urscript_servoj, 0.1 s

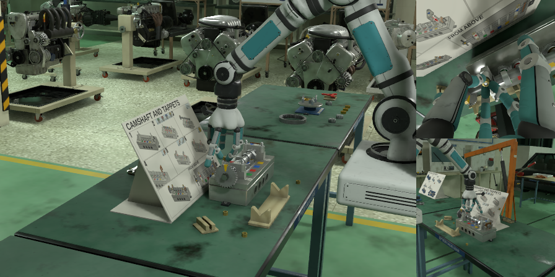R joints 3 21 113 0 46 167, 544 -29 134, 0 0 -100, -98 -17 0, 11, tips 0 -12 147, 90 -29 145, 8 11 147, -9 11 147, -96 -31 143. Torso joints 658. Base. Camera -54 1502 674, 38 -88 -29, -92 -40 3
servoj([0.0608, 0.3745, 1.9667, 0.0003, 0.7972, 2.9062])
rq_move(238)
set_thumb([0.000, -0.012, 0.147])
set_index([0.090, -0.029, 0.145])
set_middle([0.008, 0.011, 0.147])
set_ring([-0.009, 0.011, 0.147])
set_little([-0.096, -0.031, 0.143])
set_torso([0.658])
set_base([0.000, 0.000, 0.0000])

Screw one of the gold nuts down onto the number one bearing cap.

servoj([0.0609, 0.3769, 1.9655, -0.0003, 0.7969, 2.7845])
rq_move(236)
set_thumb([0.000, -0.013, 0.146])
set_middle([0.007, 0.011, 0.146])
set_ring([-0.009, 0.012, 0.147])
